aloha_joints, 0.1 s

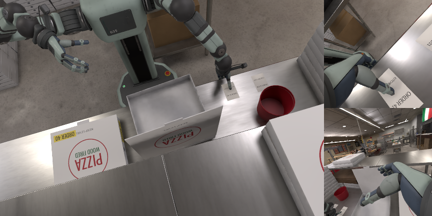R joints 145 56 91 109 51 -15 18, 452 -96 1410, 15 89 -44, 99 -12 10, 81, tips 13 -10 103, 18 89 104, 3 90 105, -11 90 102. L joints 126 6 -30 99 -13 -33 164, 459 424 915, 50 11 -86, 86 -5 50, 77, tips 12 6 105, 18 -83 106, 3 -84 105, -10 -85 102. Torso joints 760. Camera 985 106 2057, -40 -2 -92, 25 96 -13
[2.202, 0.102, -0.520, 1.726, -0.234, -0.570, 2.871, 0.95, 0.012, 0.006, 0.105, 0.018, -0.083, 0.106, 0.003, -0.084, 0.105, -0.010, -0.085, 0.102, 2.532, 0.982, 1.586, 1.905, 0.899, -0.255, 0.315, 1.00, 0.013, -0.010, 0.103, 0.018, 0.089, 0.104, 0.003, 0.090, 0.105, -0.011, 0.090, 0.102, 0.760]

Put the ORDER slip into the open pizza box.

[2.183, 0.128, -0.485, 1.716, -0.192, -0.551, 2.855, 0.95, 0.013, 0.006, 0.105, 0.018, -0.085, 0.105, 0.003, -0.084, 0.105, -0.011, -0.085, 0.102, 2.531, 0.984, 1.586, 1.909, 0.897, -0.252, 0.316, 1.00, 0.013, -0.010, 0.103, 0.018, 0.089, 0.104, 0.003, 0.090, 0.105, -0.011, 0.090, 0.102, 0.761]
